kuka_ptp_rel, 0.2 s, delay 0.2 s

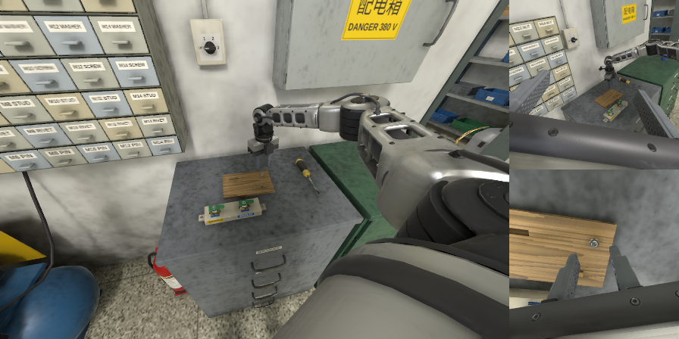R joints 85 52 -100 64 -87 76 17, 524 -405 70, 0 0 -100, -9 -100 0, 40. L joints 38 54 27 117 -55 81 -32, 331 255 512, 39 -92 -7, -87 -34 -37, 110. Torso joints 468. Base. Head -37 40. Camera 108 -51 501, 61 -46 -64, -60 -80 0

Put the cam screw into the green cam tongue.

R: PTP_REL {A1 -0.04, A2 -0.12, A3 0.05, A4 -0.33, A5 0.13, A6 0.11, A7 -0.58}
L: PTP_REL {A1 0.03, A2 0.01, A3 -0.10, A4 -0.03, A5 -0.03, A6 -0.03, A7 -0.03}
